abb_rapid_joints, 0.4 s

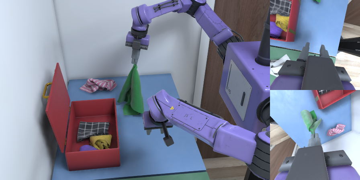R joints 143 56 54 107 -35 -106 0, 488 -276 263, 14 -4 -99, 96 -23 15, 2. L joints 127 50 59 117 -36 -64 -18, 444 87 179, 2 -47 -88, -100 -4 0, 39. Torso joints 671. Base. Camera 560 856 890, -5 -82 -57, -100 7 -2
T_ROB_R: MoveAbsJ [143.1,56.1,53.7,106.9,-34.8,-106.3,-0.4], vmax, fine, tool0;
T_ROB_R: g_MoveTo 2.4;
T_ROB_L: MoveAbsJ [127.1,50.1,58.6,117.0,-36.3,-64.4,-18.1], vmax, fine, tool0;
T_ROB_L: g_MoveTo 38.9;
Set_torso [671.1];
Set_base [0.0,0.0,0.0];

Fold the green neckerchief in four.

T_ROB_R: MoveAbsJ [147.0,52.6,54.0,111.6,-29.8,-106.1,6.8], vmax, fine, tool0;
T_ROB_R: g_MoveTo 1.7;
T_ROB_L: MoveAbsJ [128.5,48.8,56.0,121.7,-42.3,-61.6,-10.8], vmax, fine, tool0;
T_ROB_L: g_MoveTo 33.8;
Set_base [-0.1,0.0,0.0];
